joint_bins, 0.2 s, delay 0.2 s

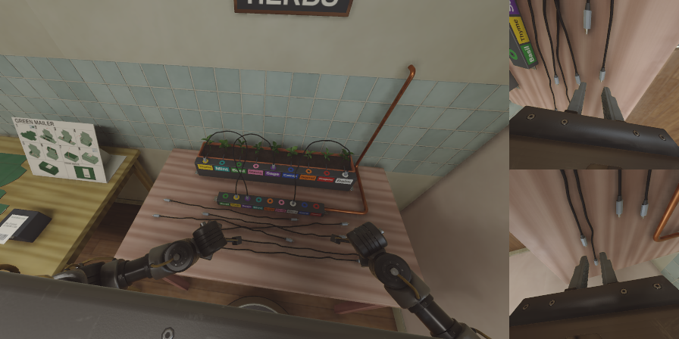R joints 0 32 -33 115 7 -103 -62, 378 -347 88, 16 -41 -90, 99 7 15, 21. L joints 10 29 -62 118 12 -103 -46, 351 204 77, 26 25 -93, -96 13 -23, 29. Torso joints 932. Base. Camera 125 9 802, 62 8 -78, 12 -99 0

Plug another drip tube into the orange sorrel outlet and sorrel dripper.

132 122 130 114 127 123 122 50 130 121 127 116 125 121 125 68 128 128 128 128
